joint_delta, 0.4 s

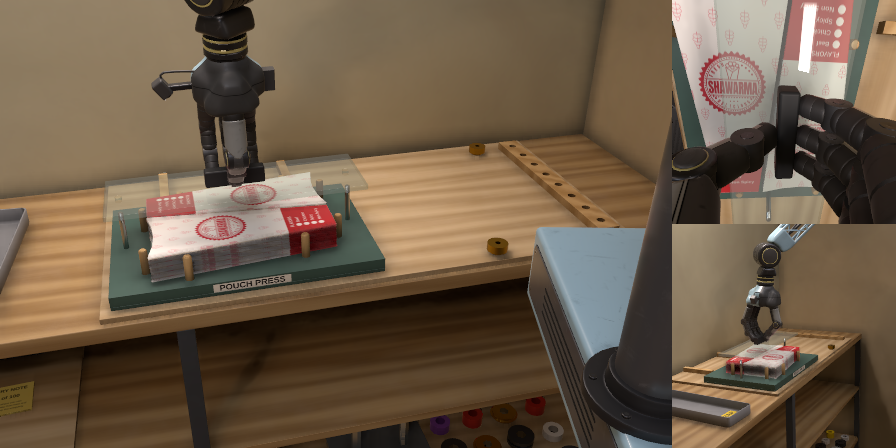R joints -51 42 3 91 -7 43 41, 528 596 139, 9 3 -100, 95 29 9, 12, tips 0 -17 174, 30 19 177, 0 19 178, -30 19 177. Torso joints 569. Camera -432 396 582, 87 4 -49, 4 -100 -1

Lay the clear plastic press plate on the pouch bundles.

R495495500516500493506488t500517492i500490496m500490496r500490497
